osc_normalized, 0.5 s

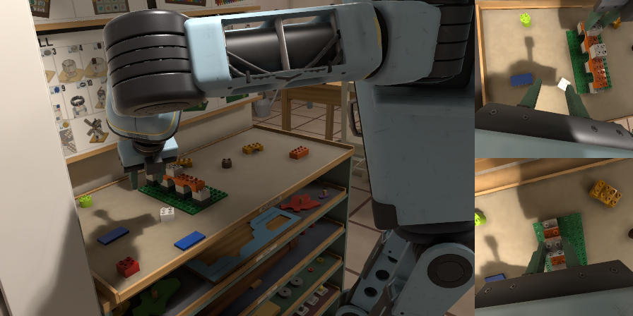R 592 -80 899, 11 -10 -99, -44 -90 4, 31. L 524 106 934, 34 -37 -86, -73 -68 0, 47. Base. Camera 107 815 1305, 26 -89 -38, -96 -26 -5

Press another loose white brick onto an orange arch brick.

[-0.009, -0.008, -0.077, 0.029, -0.064, 0.003, 0.98, 0.000, 0.000, 0.000, 0.000, 0.000, 0.000, 0.15, 0.000, 0.000, 0.000]
